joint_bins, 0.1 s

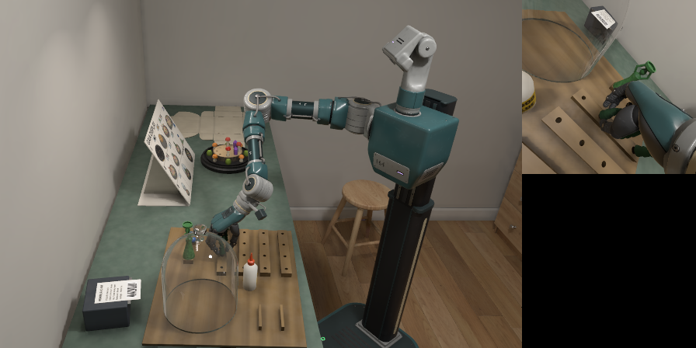R joints 92 49 -120 105 41 -62 100, 569 -213 55, 0 0 -100, 93 -37 0, 25, tips 15 27 124, 24 67 125, 7 67 125, -10 40 66, -21 39 59. Torso joints 705. Base. Camera 1236 729 965, -57 -67 -49, -78 62 6

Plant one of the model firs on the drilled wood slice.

128 128 128 128 128 128 128 54 128 130 128 128 126 128 128 126 128 128 128 128 128 128 128 128 128 128 128
